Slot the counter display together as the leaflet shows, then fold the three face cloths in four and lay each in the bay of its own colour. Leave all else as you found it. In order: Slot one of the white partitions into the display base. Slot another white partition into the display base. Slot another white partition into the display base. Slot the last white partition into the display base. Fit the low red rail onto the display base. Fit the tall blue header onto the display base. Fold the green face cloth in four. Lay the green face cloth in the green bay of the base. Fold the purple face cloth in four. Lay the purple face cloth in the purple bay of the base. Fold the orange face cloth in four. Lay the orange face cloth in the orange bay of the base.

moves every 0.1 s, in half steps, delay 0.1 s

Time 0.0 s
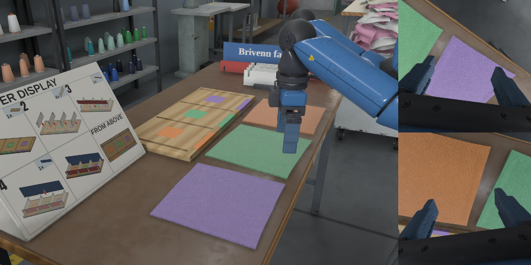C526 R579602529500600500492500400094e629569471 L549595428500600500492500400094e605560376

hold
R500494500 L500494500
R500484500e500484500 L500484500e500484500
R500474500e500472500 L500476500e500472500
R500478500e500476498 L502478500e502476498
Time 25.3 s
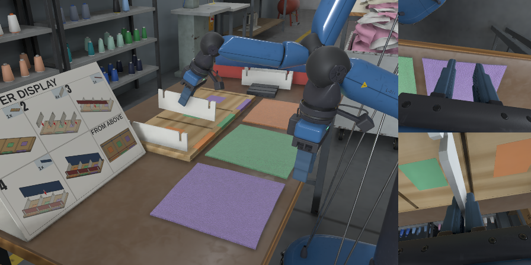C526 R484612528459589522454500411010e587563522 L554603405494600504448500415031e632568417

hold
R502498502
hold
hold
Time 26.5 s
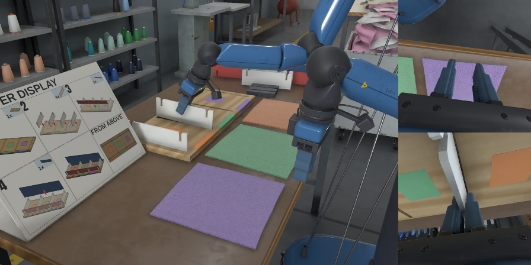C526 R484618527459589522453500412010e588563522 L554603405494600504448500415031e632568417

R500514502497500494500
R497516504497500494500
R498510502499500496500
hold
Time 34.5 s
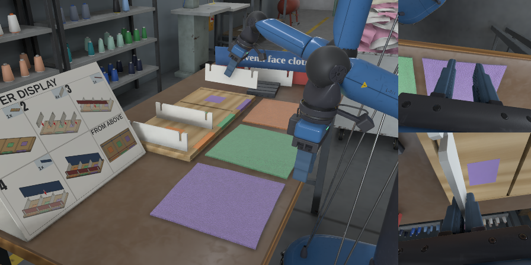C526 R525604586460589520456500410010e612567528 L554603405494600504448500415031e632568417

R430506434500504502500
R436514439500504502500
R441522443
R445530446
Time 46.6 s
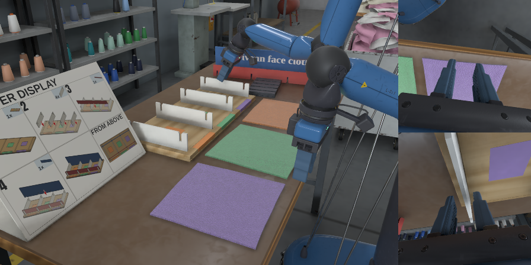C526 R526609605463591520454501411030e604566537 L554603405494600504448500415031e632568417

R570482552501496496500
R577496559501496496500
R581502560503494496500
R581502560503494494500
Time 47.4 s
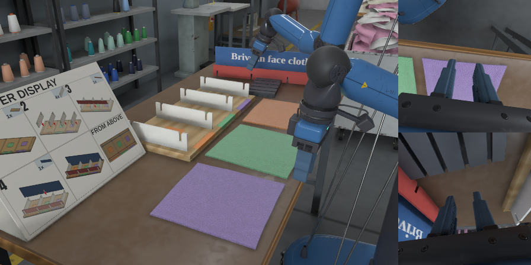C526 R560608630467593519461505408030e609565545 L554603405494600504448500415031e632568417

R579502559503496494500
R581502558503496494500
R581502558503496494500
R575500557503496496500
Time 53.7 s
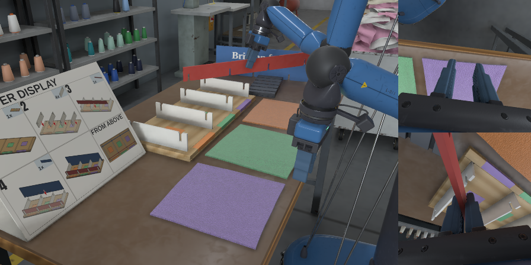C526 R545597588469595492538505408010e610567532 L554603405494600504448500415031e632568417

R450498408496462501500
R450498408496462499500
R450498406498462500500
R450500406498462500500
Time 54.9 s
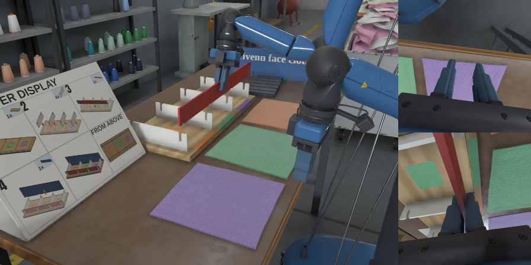C526 R516602532484594470588500453010e600566529 L554603405494600504448500415031e632568417

hold
hold
R499510504
R497524504
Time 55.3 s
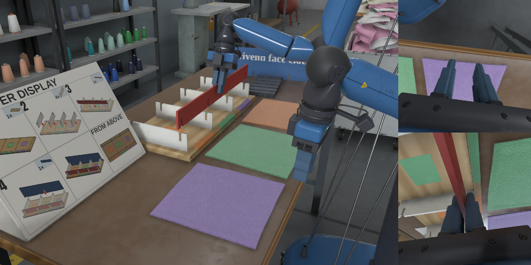C526 R515602532484594470589500454010e600566529 L554603405494600504448500415031e632568417

R498528502500500498500
R500526502
R500528500
R500532500
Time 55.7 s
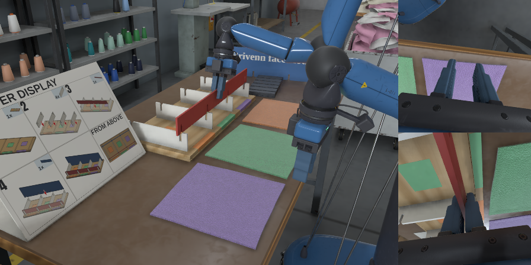C526 R515609532485594470589499454010e600566529 L554603405494600504448500415031e632568417

R502530500
R502528500
R500524500
R500522500
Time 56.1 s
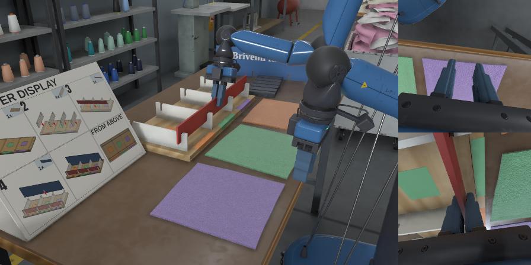C526 R515616532485594470589499454010e601566529 L554603405494600504448500415031e632568417

R500522500
R500522500
R500512500
hold
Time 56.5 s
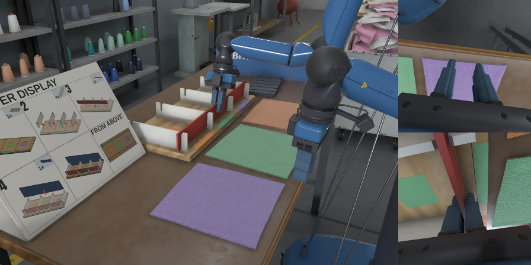C526 R515621532485594470589499454010e601566529 L554603405494600504448500415031e632568417

hold
R502500500500500500520
hold
hold
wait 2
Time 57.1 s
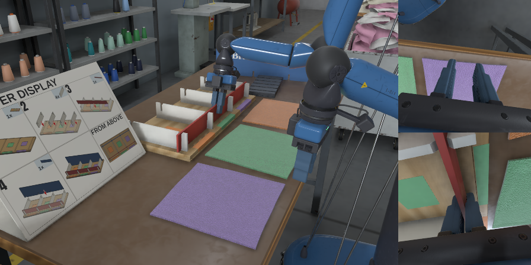C526 R515621532485594470589499454018e601566529 L554603405494600504448500415031e632568417

hold
hold
hold
R498452500
R501412504500502500500
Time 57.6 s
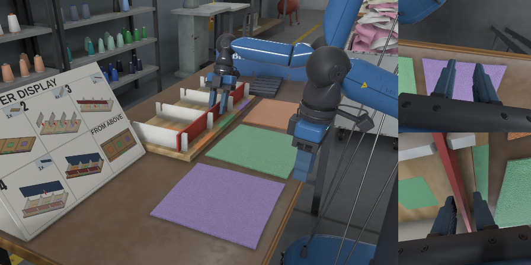C526 R515620532485594470589499454030e601566529 L554603405494600504448500415031e632568417

R509426525500512502500
R516460547497524504500
R520482561497532506500
R521494569497536506500
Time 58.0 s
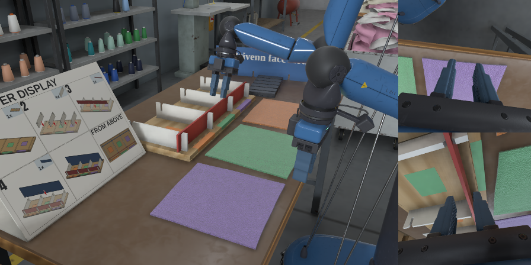C526 R517606539479593471582501443030e604566529 L554603404494600504448500415031e632568417

R522498572497536506500
R522498572497536506500
R523498570499536506500
R520496571499536506500
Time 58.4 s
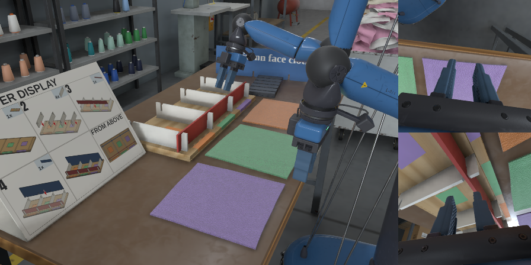C526 R522606555467591476563503422030e609567529 L554603405494600504448500415031e632568417

R523498570497536506500
R522498572499536506500
R524496572499536504500
R527496570499536504500
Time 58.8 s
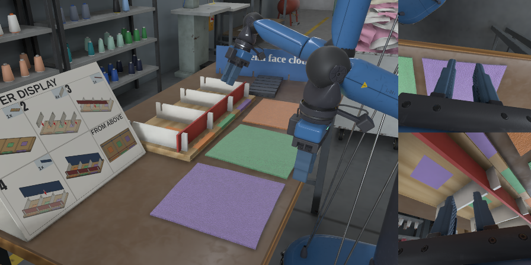C526 R527605571458589486539504408030e612567529 L554603405494600504448500415031e632568417

R527496568499536506500
R529494569499534506500
R536492576497530504500
R545490581497526504500
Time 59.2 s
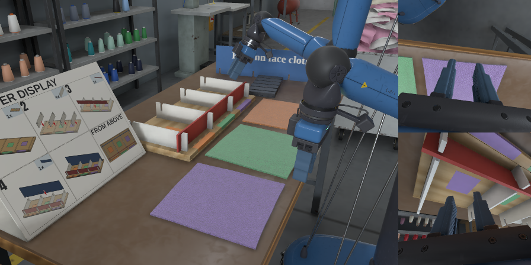C526 R533604587452587496513503401030e612567530 L554603405494600504448500415031e632568417

R551488586499520504500
R557484587502516502500
R561482585500514502500
R563482585500514502500
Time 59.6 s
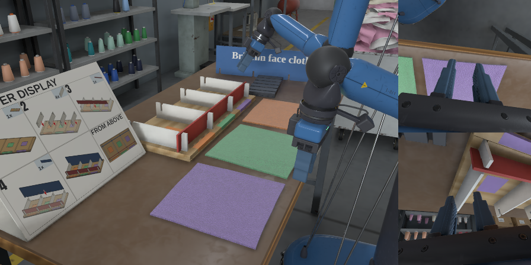C526 R545601606449586503498502400030e611567536 L554603405494600504448500415031e632568417

R563482585500514500500
R563482583500514500500
R563482583500516502500
R563482583500516502500
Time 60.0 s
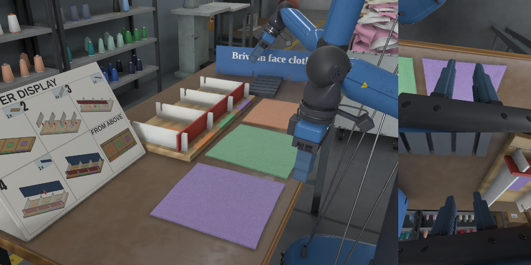C526 R559597625448585508487502401030e611565547 L554603405494600504448500415031e632568417

R563480585500514502500
R565480586500514502500
R565482584500516500500
R563482583500516500500
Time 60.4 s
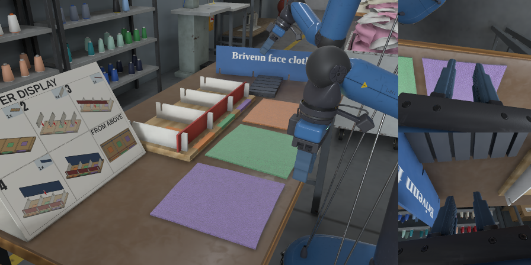C526 R574593644448584513476500403030e614560560 L554603405494600504448500415031e632568417

R563482583500514502500
R560482579500514502500
R538488548
hold
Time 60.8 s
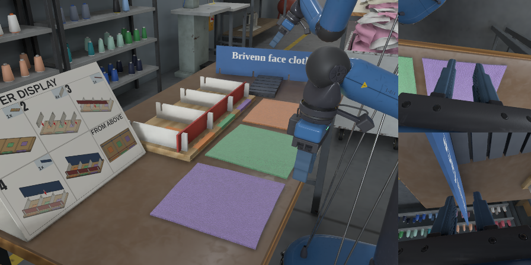C526 R587589661448584518466499406030e617554572 L554603405494600504448500415031e632568417

hold
R498498498
hold
hold
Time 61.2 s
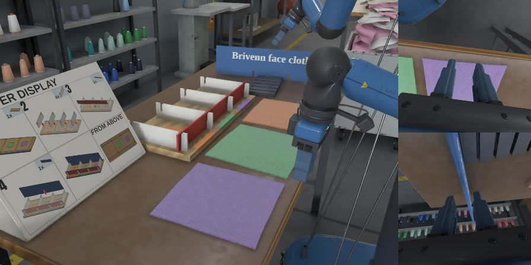C526 R587589661449584518466500406030e617554572 L554603404494600504448500415031e632568417

R492530503
R483560506500502500500
R479570505
R479562505
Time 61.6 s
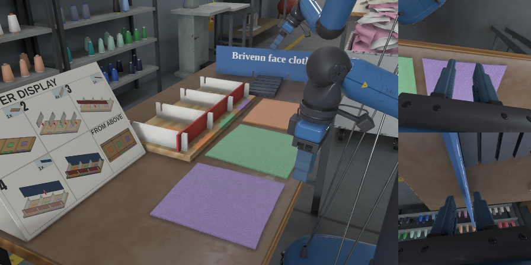C526 R585597662449584518465499406030e616554572 L554603405494600504448500415031e632568417

R488536502
R498510500
hold
R502498498502500500470
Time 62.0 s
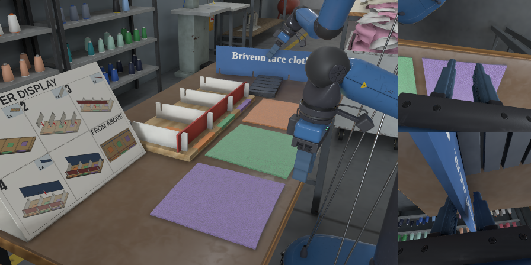C526 R583604663449584518465499406030e616554572 L554603405494600504448500415031e632568417

R500500500
hold
hold
R500498500
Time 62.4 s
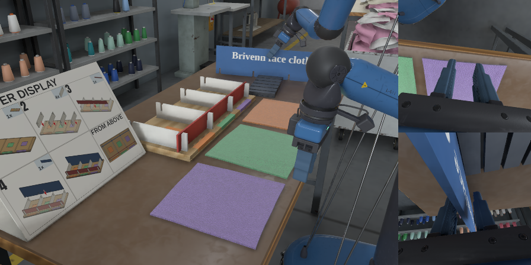C526 R583604663449584519465500406030e616554571 L554603405494600504448500415031e632568417

hold
hold
hold
hold
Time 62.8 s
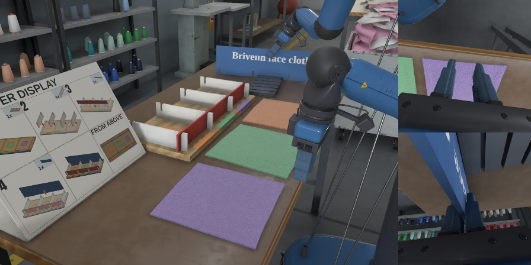C526 R583604663449584519465500406010e615554571 L554603405494600504448500415031e632568417

hold
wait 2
R500476500
R500450500
R495420495
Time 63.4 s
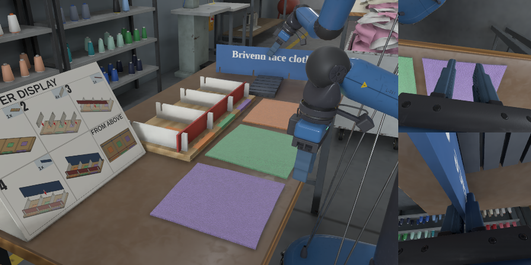C526 R583599663449584519465500406010e615554571 L554603405494600504448500415031e632568417

R484404484500498500500
R461418460500492500500
R438442439500486502500
R427460427500484502500
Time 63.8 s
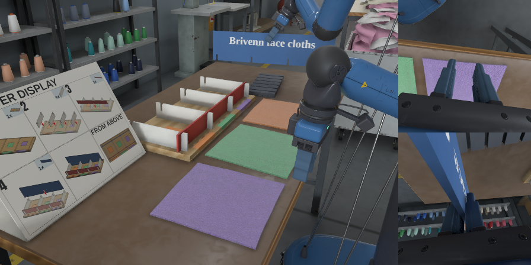C526 R575583655448584516470500405010e613556569 L554603405494600504448500415031e632568417

R424466425500480502500
R422478423500474502500
R420486420500468500500
R420492418500466500500
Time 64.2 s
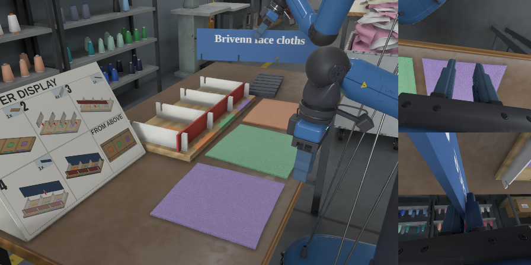C526 R557578638446584506488500401010e607559562 L554603405494600504448500415031e632568417

R422496419500464502500
R422498419500464502500
R422496421500466500500
R424496421500466500500
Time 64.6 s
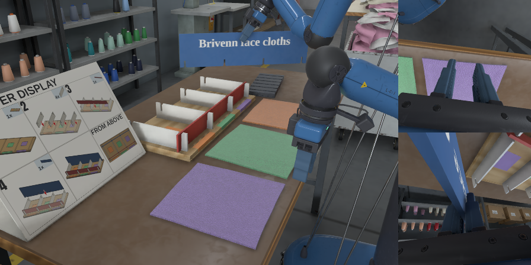C526 R540577620446584492515500401010e602560558 L554603405494600504448500415031e632568417

R424498419500466502500
R424498419498466502500
R426496421498466500500
R426496421500468500500
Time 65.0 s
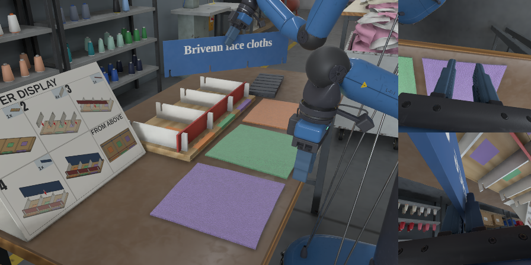C526 R523578602451584477541499409010e595559555 L554603405494600504448500415031e632568417

R426496421500468502500
R426496421500466502500
R426496421500466500500
R426496421500466500500
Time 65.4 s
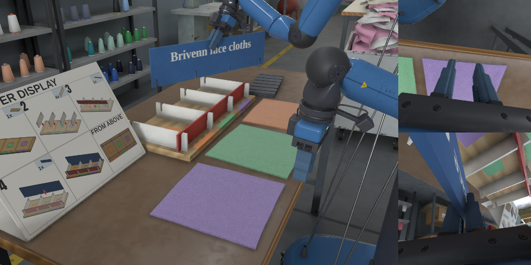C526 R508577587457584467561500420010e588558554 L554603405494600504448500415031e632568417

R428496423500466502500
R428496423500468502500
R428498423500468500500
R431504428500474500500
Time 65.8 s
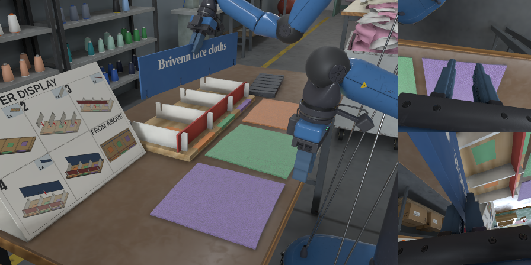C526 R490578567469584455581499442010e573551552 L554603405494600504448500415031e632568417

R434510434500480502500
R440516439500484502500
R447518446500490500500
R468512469502496500500
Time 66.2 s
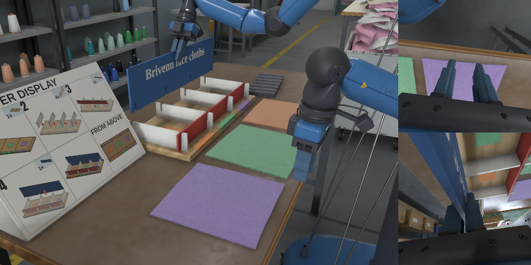C526 R476582553475583451588499453010e563546549 L553603405494600504448500415031e632568417

R491502491
hold
hold
hold
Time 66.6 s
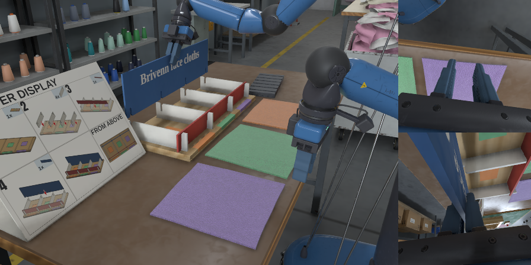C526 R475582552474584452588500453010e562545548 L554603405494600504448500415031e632568417

hold
R500510500
R500522500500498500500
R502526500
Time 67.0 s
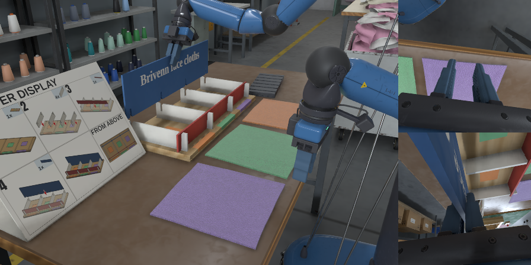C526 R475585552475584451589500454010e562545548 L554603405494600504448500415031e632568417

R502524502500500500500
R502528500
R502530500
R502528498
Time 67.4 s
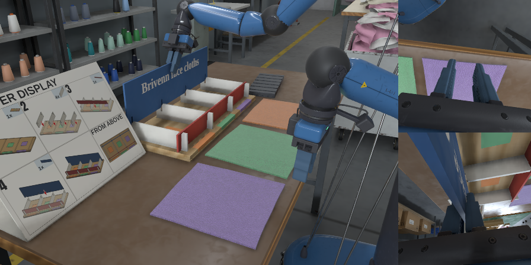C526 R475592552475584451589500454010e563546548 L554603405494600504448500415031e632568417

R500526500
R502524500
R502520500
R502520500
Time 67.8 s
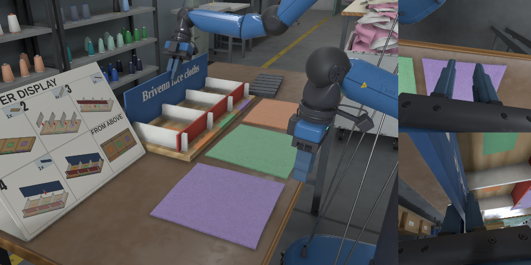C526 R475598552475584451589500454010e563546548 L554603405494600504448500415031e632568417

R500520500
R500510500
hold
R502500500
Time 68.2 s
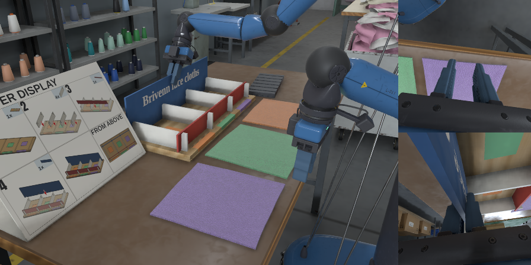C526 R475601552475584451589500454010e563545548 L554603405494600504448500415031e632567417

hold
R500502500500500500520
hold
hold
hold
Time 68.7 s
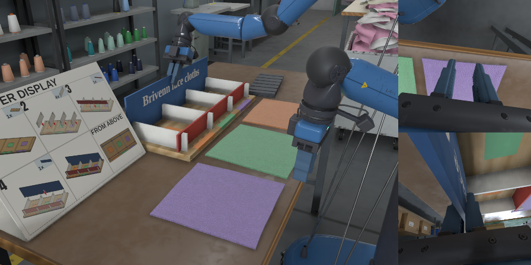C526 R475601552475584451589500454010e563545548 L554603405494600504448500415031e632568417

hold
hold
hold
hold
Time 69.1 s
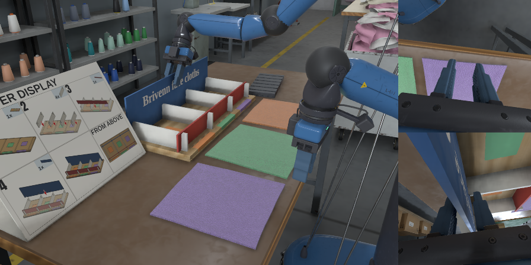C526 R475601552475584451589500454030e563546548 L554603405494600504448500415031e632568417

R502452500
R508414503500504498500
R534432519503520494500
R566470533504538488500
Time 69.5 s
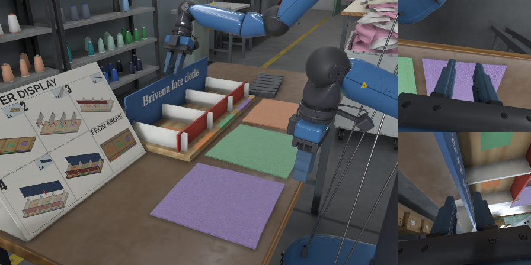C526 R478589553473585454585499448030e566548547 L553603405494600504448500415031e632567417

R585496544504548484500
R592508549504552484500
R594514549504554484500
R596516550506554483470
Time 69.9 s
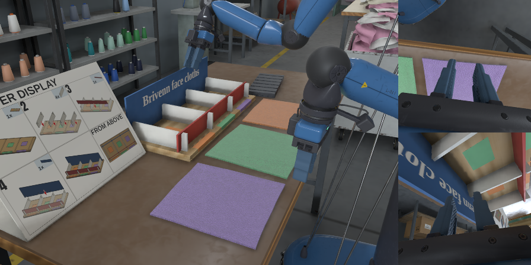C526 R497589564468589469559493419030e583559544 L554603405494600504448500415031e632568417

R596516550506554483500
R598516550504552484500
R598518550504546486500
R598520550506540487500
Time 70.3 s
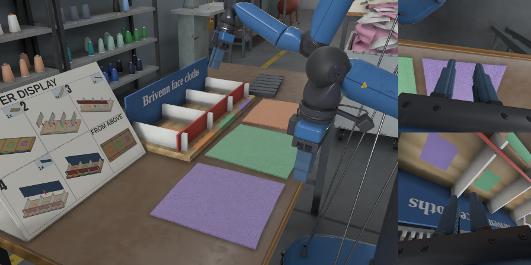C526 R518593575469594485524492403005e597564539 L554603405494600504448500415031e632568417

R600522550506538487500
R600522548504538488500
R598522548504538488500
R598522548504538486500
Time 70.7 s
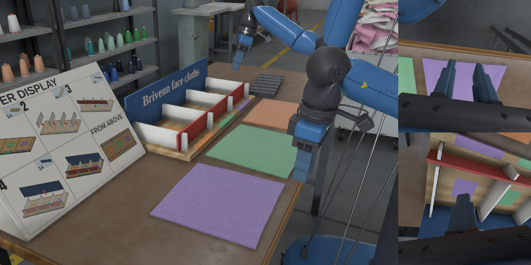C526 R540597585474597496495494400000e608567534 L554603405494600504448500415031e632568417

R598524548504538486500
R595528545506536489500
R577544539505528491500
R552564529503518494500
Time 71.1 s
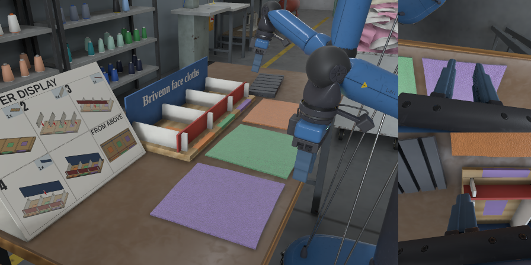C526 R559604595482598504469499405000e614567529 L554603405494600504448500415031e632568417

R528576518501508496500
R511576510
R503548505
hold
